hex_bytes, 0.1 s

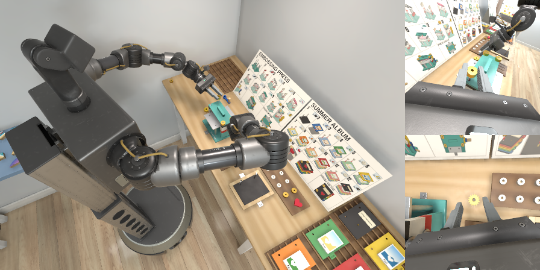R 199 956 586, 38 87 32, 65 0 -76, 46. L 53 848 794, 70 34 -62, -66 0 -75, 22. Base. Camera 1027, -3 84 54, 100 4 0

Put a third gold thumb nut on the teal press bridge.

8008008008008008009597E37FC80C800800800FFF800800800
